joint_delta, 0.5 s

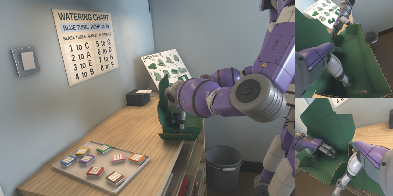R joints 11 16 -7 80 79 -59 -15, 392 -74 850, -22 80 -57, 97 26 0, 96, tips 15 -36 106, 22 133 105, 4 130 108, -13 130 104. L joints 30 31 -45 92 58 -54 -35, 397 67 835, 2 -2 -100, -40 92 -3, 96, tips 15 10 123, 23 -106 124, 7 -106 125, -10 -41 66. Torso joints 539. Base. Camera 173 869 1241, 39 -87 -30, -92 -37 -11

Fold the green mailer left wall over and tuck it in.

R442473512569441584571500t500500500i500495504m500500500r500500500 L504495495488496495499500t499498501i500500500m500498501r500500500 B500500500
